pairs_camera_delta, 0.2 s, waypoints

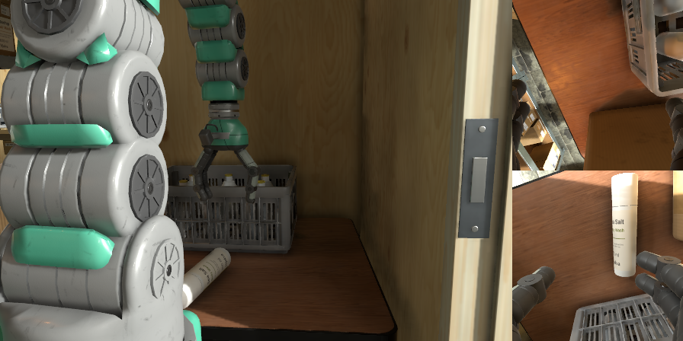R -59 46 823, 2 99 14, -94 -3 35, 77, tips 0 -50 146, 12 44 147, -12 44 147. L -392 -63 1095, 3 98 19, 91 5 -41, 126, tips 0 75 145, 12 -74 147, -12 -74 147. Camera 1113, -3 -98 -19

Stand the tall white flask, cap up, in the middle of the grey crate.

R: position x=-38 y=+39 z=-11 rotation rx=-0.4 ry=-0.6 rz=+0.5 grip=-12 thumb thumb_x=+0 thumb_y=+13 thumb_z=-1 index index_x=+0 index_y=-8 index_z=+0 middle middle_x=+0 middle_y=-8 middle_z=+0
